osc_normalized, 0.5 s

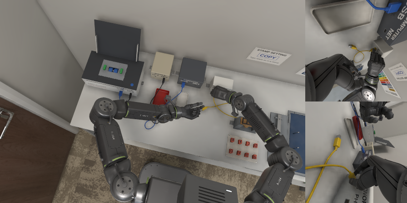R 626 -101 46, 55 4 -84, -2 100 4, 3, tips 15 29 104, 14 50 105, 5 38 53, -8 36 47, -18 35 43. L 504 -27 129, 48 -79 38, 1 43 90, 13, tips 13 -21 104, 12 -57 106, 6 -37 62, -9 -34 56, -18 -33 50. Base. Camera 140 138 1159, 30 7 -95, 24 -97 1

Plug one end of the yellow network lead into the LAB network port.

[-0.041, 0.001, 0.000, 0.000, 0.000, 0.000, 1.00, -0.004, -0.033, 0.019, -0.005, 0.036, 0.024, 0.000, 0.000, 0.000, 0.000, 0.000, 0.000, 0.000, 0.000, 0.000, 0.005, 0.002, -0.003, 0.000, 0.000, 0.000, 0.67, 0.000, 0.000, 0.000, 0.000, 0.000, 0.000, 0.000, 0.000, 0.000, 0.000, 0.000, 0.000, 0.000, 0.000, 0.000, 0.000, 0.000, 0.000]
